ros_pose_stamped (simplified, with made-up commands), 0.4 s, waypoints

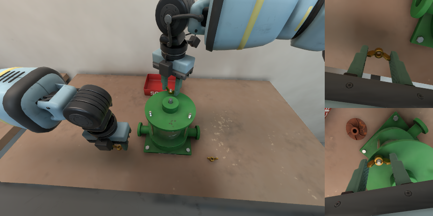R 507 -5 210, 0 0 -100, -54 -84 0, 39. L 342 166 86, 0 0 -100, 1 -100 0, 39. Base. Camera 191 5 483, 64 4 -77, 6 -100 0
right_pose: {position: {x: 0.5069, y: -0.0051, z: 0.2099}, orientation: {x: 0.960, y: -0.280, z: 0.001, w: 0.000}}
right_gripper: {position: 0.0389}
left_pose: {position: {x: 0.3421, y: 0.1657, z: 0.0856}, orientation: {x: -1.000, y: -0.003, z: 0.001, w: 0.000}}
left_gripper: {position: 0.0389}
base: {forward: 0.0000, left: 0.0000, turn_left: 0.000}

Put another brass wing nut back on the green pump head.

right_pose: {position: {x: 0.5088, y: -0.0049, z: 0.2080}, orientation: {x: 0.959, y: -0.283, z: 0.001, w: 0.000}}
right_gripper: {position: 0.0519}
left_pose: {position: {x: 0.3424, y: 0.1651, z: 0.0857}, orientation: {x: -1.000, y: 0.000, z: 0.002, w: 0.000}}
left_gripper: {position: 0.0239}
base: {forward: 0.0000, left: 0.0002, turn_left: 0.000}
